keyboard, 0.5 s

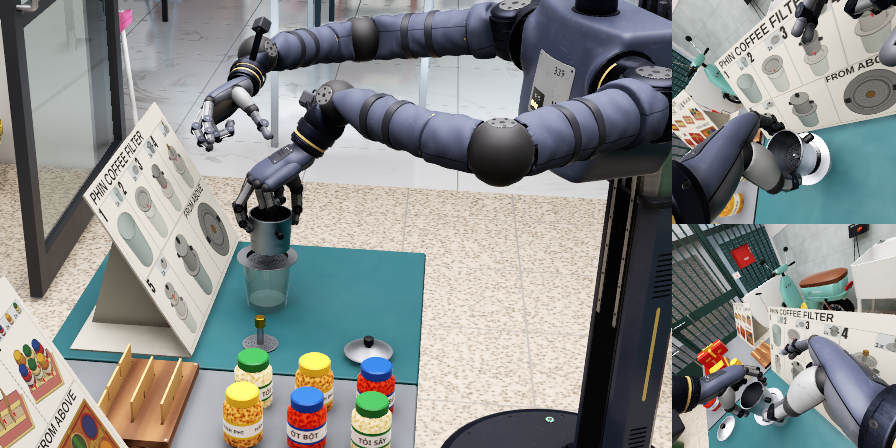R -150 674 1765, 37 48 -80, -91 0 -41, 88, tips 15 -5 125, 23 98 126, 7 98 125, -10 40 66, -21 39 60. L -88 771 1646, 1 100 0, 95 -1 31, 61, tips 16 -9 124, 24 -86 125, 7 -85 125, -10 -43 56, -22 -42 51. Base. Camera 929, 1 43 90, 100 -2 0

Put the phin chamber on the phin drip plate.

R> x1 L> a5 f21 w1 x15 thumb -1 3 1 index 0 -1 0 middle 0 -1 0
